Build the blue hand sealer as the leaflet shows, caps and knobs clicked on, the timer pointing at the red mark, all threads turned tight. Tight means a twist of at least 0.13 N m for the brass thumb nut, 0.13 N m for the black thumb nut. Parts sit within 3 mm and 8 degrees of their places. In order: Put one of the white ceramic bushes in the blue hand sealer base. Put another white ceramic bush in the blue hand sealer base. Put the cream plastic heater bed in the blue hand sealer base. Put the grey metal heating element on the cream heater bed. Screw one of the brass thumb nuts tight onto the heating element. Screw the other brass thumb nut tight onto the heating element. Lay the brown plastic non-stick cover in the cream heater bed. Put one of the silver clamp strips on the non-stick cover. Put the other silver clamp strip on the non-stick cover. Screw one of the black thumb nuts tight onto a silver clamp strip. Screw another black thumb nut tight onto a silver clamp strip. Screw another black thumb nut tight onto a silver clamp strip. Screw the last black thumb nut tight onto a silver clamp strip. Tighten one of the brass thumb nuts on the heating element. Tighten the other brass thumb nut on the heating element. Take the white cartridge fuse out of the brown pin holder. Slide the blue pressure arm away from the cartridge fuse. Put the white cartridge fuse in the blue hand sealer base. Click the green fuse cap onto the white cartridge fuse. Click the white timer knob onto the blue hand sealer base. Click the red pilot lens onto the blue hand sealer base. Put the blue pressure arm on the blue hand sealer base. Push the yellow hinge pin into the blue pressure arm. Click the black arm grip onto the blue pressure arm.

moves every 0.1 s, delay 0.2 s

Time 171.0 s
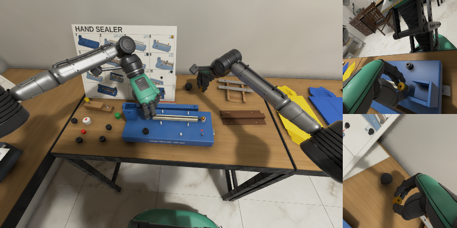C552 R536616378501600499481501598014t514532624i524560625m507562625r490542556l478542551e584571281 L477607336501600502470498595014t517469624i524440625m506439625r491459558l479460552e420553298 E504543

L501499500500529501500t499502500m500498500
Lt499502500i499499499m500497500
Lt499503500i499499499m500497500
L499499500i499498499m500497500
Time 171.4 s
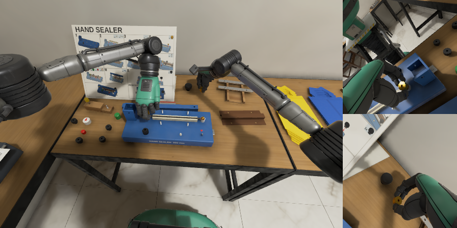C552 R536617378500600499481501598014t514532624i524560625m507562625r490542556l478542551e584571282 L477606336501600502515498599018t517471624i524436626m506438625r491460559l479460554e428545302 E504543

Lt500501500
L500499500500499500500m500498500
L500500500500482500500t499500500i501498500m500498500r500500502l500501502
L499500499499460500500t499501500r500500504l501502503e476504492
